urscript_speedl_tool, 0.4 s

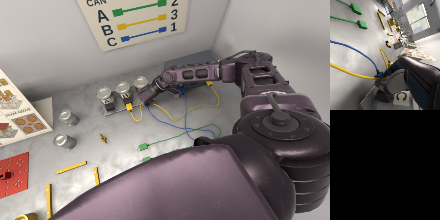R -88 618 338, -23 94 25, -81 -4 -58, 7, tips 23 28 103, 13 57 106, 6 38 53, -8 36 47, -18 35 43. Base. Head -26 65. Camera 676, 0 90 43, 100 0 0

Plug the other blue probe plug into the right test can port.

speedl(in_tool([0.012, 0.001, -0.004, -0.01, 0.00, 0.00]), a=5)
rq_move(255)
set_thumb([0.001, -0.014, 0.013])
set_index([-0.003, 0.014, 0.013])
set_middle([0.000, 0.000, 0.003])
set_ring([0.000, 0.000, 0.000])
set_little([0.000, 0.000, 0.000])
set_base([0.000, 0.000, 0.000])
set_head([0.00, 0.00])
